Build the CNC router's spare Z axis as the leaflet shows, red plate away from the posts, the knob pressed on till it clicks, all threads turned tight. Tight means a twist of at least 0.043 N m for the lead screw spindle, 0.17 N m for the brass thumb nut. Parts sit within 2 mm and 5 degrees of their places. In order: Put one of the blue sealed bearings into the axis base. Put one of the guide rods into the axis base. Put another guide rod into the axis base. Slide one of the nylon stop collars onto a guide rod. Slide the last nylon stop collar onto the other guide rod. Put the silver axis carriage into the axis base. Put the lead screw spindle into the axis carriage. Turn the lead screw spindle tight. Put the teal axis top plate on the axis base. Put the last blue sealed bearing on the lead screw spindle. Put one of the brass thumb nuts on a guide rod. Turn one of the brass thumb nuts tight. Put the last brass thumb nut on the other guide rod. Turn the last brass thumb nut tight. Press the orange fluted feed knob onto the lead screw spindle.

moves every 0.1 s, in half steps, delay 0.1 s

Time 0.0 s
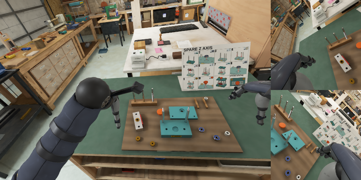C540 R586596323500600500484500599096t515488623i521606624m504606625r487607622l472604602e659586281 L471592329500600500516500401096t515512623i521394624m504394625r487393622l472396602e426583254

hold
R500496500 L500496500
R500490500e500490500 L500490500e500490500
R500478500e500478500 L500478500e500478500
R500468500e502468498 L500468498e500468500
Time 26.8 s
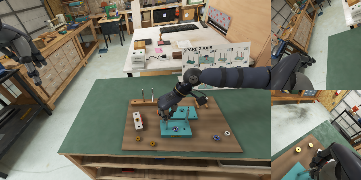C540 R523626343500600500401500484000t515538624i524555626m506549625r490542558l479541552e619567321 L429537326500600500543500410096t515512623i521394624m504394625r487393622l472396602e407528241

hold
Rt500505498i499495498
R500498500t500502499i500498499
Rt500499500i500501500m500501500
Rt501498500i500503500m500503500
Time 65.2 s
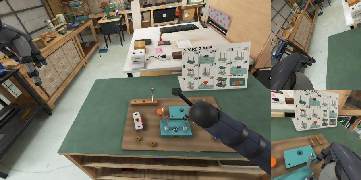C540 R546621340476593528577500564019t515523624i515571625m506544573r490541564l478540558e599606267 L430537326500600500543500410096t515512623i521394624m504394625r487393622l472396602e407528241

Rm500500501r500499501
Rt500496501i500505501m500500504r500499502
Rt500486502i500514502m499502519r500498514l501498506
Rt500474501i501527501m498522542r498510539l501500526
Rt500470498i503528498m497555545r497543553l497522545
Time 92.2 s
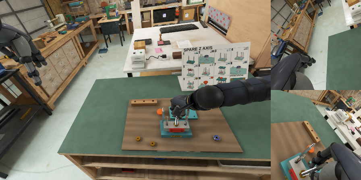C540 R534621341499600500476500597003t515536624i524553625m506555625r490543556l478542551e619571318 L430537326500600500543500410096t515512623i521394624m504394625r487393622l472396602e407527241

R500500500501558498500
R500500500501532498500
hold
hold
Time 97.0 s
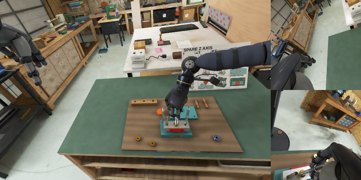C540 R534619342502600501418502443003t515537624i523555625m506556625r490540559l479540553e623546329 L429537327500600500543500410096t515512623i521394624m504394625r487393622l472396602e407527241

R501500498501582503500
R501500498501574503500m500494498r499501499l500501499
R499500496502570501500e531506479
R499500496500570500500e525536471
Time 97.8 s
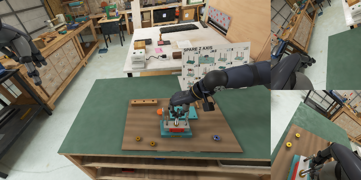C540 R534620341501600500414501550003t515538624i523555625m506556626r490542556l478542551e633559317 L430537327500600500543500410096t515512623i521394624m504394625r487393622l472396602e407528241

R498500499503604499500
R498500499503606499500
R498500499502592501500
R500498500503574499500
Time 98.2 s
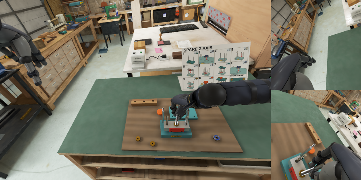C540 R534620341499600500471500596003t515538624i523555625m506556626r490542556l478542551e621575313 L429537326500600500543500410096t515512623i521394624m504394625r487393622l472396602e407528241

R501498498501546498500
hold
Rt501507498i500496499m500495498r500501500
R502498501501500498500i500497499l500499501
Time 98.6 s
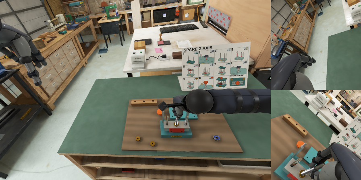C540 R534620341500600501498499600003t515538624i523555625m506556626r490542556l478542551e616580312 L429537327500600500543500410096t515512623i521394624m504394625r487393622l472396602e407528241

R500498500t500506498r500500501
R501498498500484500500t500503499i499499499m500498499r500499500e514484507
R501498498500464500500t499500500i499500500m500501500l500501499
R502498501498438499500t500499500i500502500m500502500r500500499
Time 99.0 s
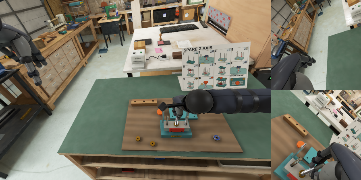C540 R534620341500600501490499600004t515537624i524556625m506556626r490542557l478541552e619577313 L429537327500600500543500410096t515512623i521394624m504394625r487393622l472396602e407528241

R503498499498416499500t500497500i500503500m500503500
R503500499500404500500t500496500i500504500m500504500
R501500498500400500500t500495500i500506500m500505500r500498502l501498502
R500500500497404501500r500498506l500499502e535424521
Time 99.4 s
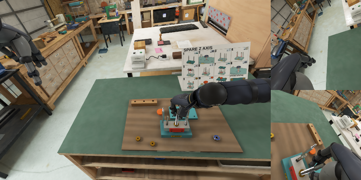C540 R534620341502600501434500575011t515533625i524560625m506560626r490542556l478542551e632564315 L430537326500600500543500410096t515512623i521394624m504394625r487393622l472396602e407528241

R499498502497412501500i500502500r500499505l501499504e516420533
R501498503499420502500r500500503l501498504e498418542
R501500503499426502500r500500502l501498505e486428542
R502498505497430501500r500500502e478448535
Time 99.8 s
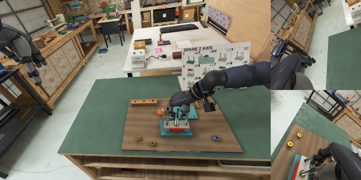C540 R534620341501600501402501520017t515531625i524563625m506563626r490541561l479540555e632547323 L429537326500600500543500410096t515512623i521394624m504394625r487393622l472396602e407528241

R501498503498432499500r500500502l500500504
R499500502500426500500r500500502l500500502
R498500499498418499500r500500502
R498500499498412499500r500500502
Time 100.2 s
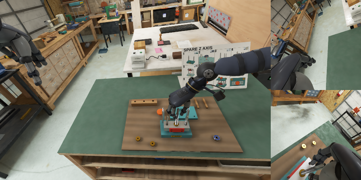C540 R535620342501600501405501467017t515531625i524563625m506563626r490540564l478539559e625546328 L430537326500600500543500410096t515512623i521394624m504394625r487393622l472396602e407528241

R497500501498404499500r500500502e430510531
R497500501498396499500
R497498501500392500500
R498500499501392498500
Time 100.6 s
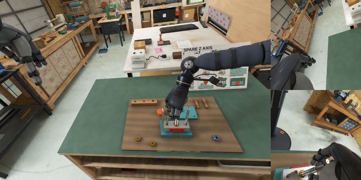C540 R534620342500600500451500413017t515531625i524562625m506563626r490540566l478539559e608549334 L430537327500600500543500410096t515512623i521394624m504394625r487393622l472396602e407528241

R498500499501394498500e406494523
R500500500501400498500
R499500502501418496500
R500500500501442496500
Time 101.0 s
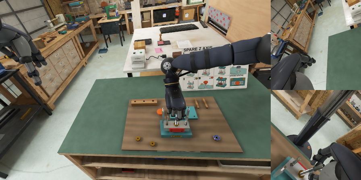C540 R534620341499600500524500403017t515531625i524562625m506563626r490540566l478539559e591548338 L429537326500600500543500410096t515512623i521394624m504394625r487393622l472396602e407527241

R502500501501472498500
hold
hold
R500500500
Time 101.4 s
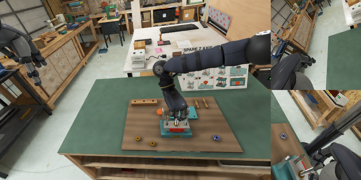C540 R534620342500600500542500409017t515531625i524562625m506563626r490540566l478539559e589548338 L429537326500600500543500410096t515512623i521394624m504394625r487393622l472396602e407528241

Rt500506500i500495500m500494499
R497500501502500501500
Rt500506500i500495500m500494500
Rt500505500i500495500m500495500
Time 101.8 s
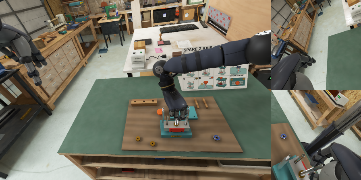C540 R534620342500600501542501409008t515535625i524558626m506558625r490540566l478539559e589548338 L429537326500600500543500410096t515512623i521394624m504394625r487393622l472396602e407528241

Rt500501500i500499500m500495500
Rm500497500
R501500498500506500500t501507498i499497499m500498499r500500499
R500500500500526500500t501510497i499495499m500498498r500500497l501501498
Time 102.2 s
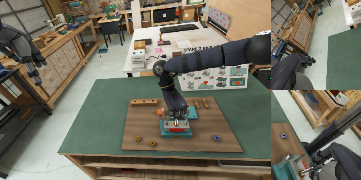C540 R534620342500600501541501409006t515535625i524557626m506555626r490540566l478539559e589548338 L430537326500600500543500410096t515512623i521394624m504394625r487393622l472396602e407528241

R502502501500550500500e532500498
R502502501500574500500t501509497i499495498m500497498r500500497l501500497
R503500499499590502500i499494498m500496498r500500497l500500498
R503502499501600503500t502510497l500500498e587504481
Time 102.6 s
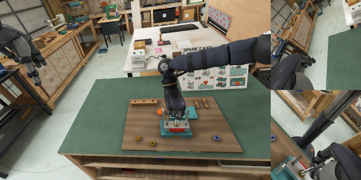C540 R534620342501600501499501400003t514538624i524556626m506555625r490540563l479539557e600549336 L429537326500600500543500410096t515512623i521394624m504394625r487393622l472396602e407528241

R503502499501604503500t502511497i498494498m499495498r500500497l500500498
R503502499499606502500r500500497l501501498
R503500499499604502500l500501498e587488469
R503500499501600503500r500501497l500501498
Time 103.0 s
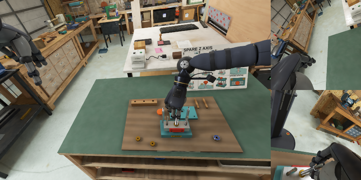C540 R534620342501600500430501429003t514538625i524556626m506555625r491540559l479540554e619548331 L430537326500600500543500410096t515512623i521394624m504394625r487393622l472396602e407528241

R500502500502594501500
R501502498502582501500
R501502496501570503500t503511496r499501499l500501499
R499500496501566503500e528504480
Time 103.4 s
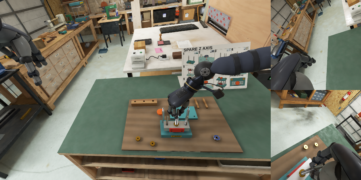C540 R534621342501600501401501487003t514538625i524556626m506555625r491541557l479541552e629545326 L430537326500600500543500410096t515512623i521394624m504394625r487393622l472396602e407528241

R499500496499568502500e524530472
R499502497499570502500i499493497r500501499l500500499e518554466
R498500499500572500500e509570463
R498500499501582498500e495588458
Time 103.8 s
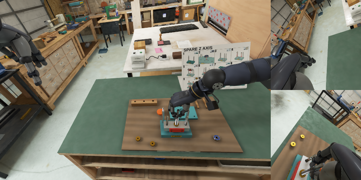C540 R534621341500600500407500536002t514538624i524556625m506554625r490542556l478542551e633554319 L430537326500600500543500410096t515512623i521394624m504394625r487393622l472396602e407528241

R497500501502598501500
R497500501502606501500
R496500501502604501500
R496500499503590499500
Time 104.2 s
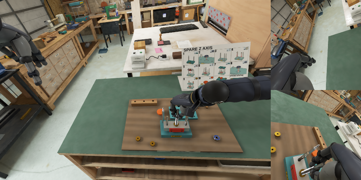C540 R534621341500600500453500589002t514538624i525556625m506554625r490543556l478542551e625572313 L430537326500600500543500410096t515512623i521394624m504394625r487393622l472396602e407528241

R496500499501572498500
R499500497501544498500
hold
hold
